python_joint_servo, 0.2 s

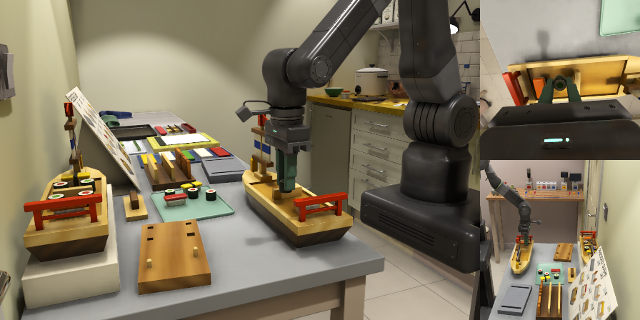R joints -94 27 106 0 47 10, 101 386 99, 1 0 -100, 99 -10 1, 25. Torso joints 480. Base. Camera -535 784 337, 88 -41 -25, -43 -90 -3
arm.servo_j([-1.635, 0.474, 1.848, -0.007, 0.817, 0.172])
arm.gripper.move(0.025)
torso.move(0.480)
base.move(0.000, 0.000, 0.000)

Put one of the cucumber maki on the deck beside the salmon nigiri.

arm.servo_j([-1.633, 0.502, 1.857, -0.007, 0.781, 0.169])
arm.gripper.move(0.024)
